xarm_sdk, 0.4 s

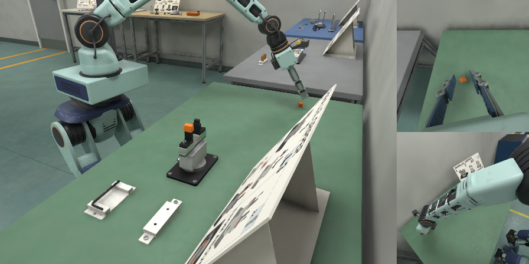R 614 471 69, 46 27 -85, 50 -86 0, 43. Base. Camera 919 -599 455, -53 70 -48, 80 60 0
arm.set_servo_cartesian([614.2, 471.2, 69.1, 179.7, -32.2, 30.5])
arm.set_gripper_position(267)
base.move(0.0, 0.0, 0.0)

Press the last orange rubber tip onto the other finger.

arm.set_servo_cartesian([613.4, 474.9, 56.5, 179.7, -32.4, 30.7])
base.move(0.1, 0.1, 0.0)
